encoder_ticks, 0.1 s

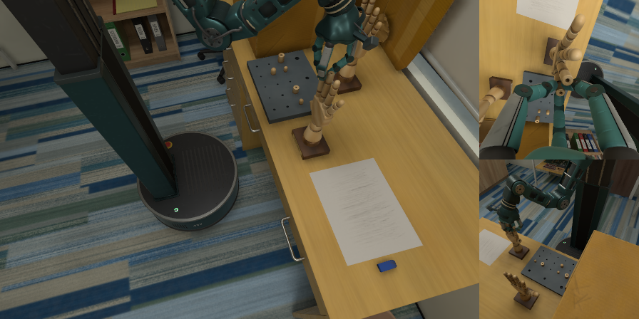R joints 27 25 109 1 -96 165, 477 -227 1020, -8 -14 -99, -97 25 4, 10, tips 0 -12 152, 12 7 152, -13 7 153. Torso joints 753. Base. Camera 163 -687 1512, 8 48 -87, 97 -23 -3
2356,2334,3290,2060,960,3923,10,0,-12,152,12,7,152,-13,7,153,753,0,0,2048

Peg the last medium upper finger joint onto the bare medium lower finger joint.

2357,2333,3288,2060,962,3922,0,0,-4,148,-1,0,145,0,2,146,753,0,0,2048
